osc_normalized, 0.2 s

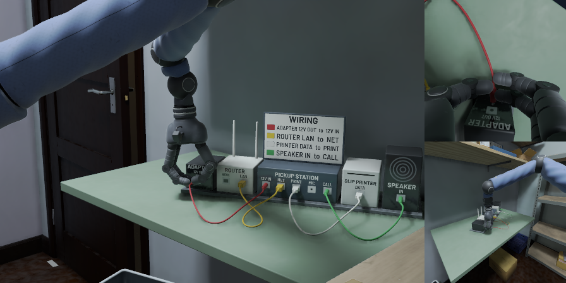R 713 -95 44, 3 -8 -100, -56 82 -8, 0, tips 0 -15 159, 15 5 161, -15 10 160. Base. Camera -67 -1240 474, 58 78 -22, 80 -60 0

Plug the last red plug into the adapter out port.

[0.001, -0.002, -0.002, 0.000, 0.000, 0.000, 1.00, 0.000, 0.000, 0.000, 0.000, 0.000, 0.000, 0.000, 0.000, 0.000, 0.000, 0.000, 0.000]
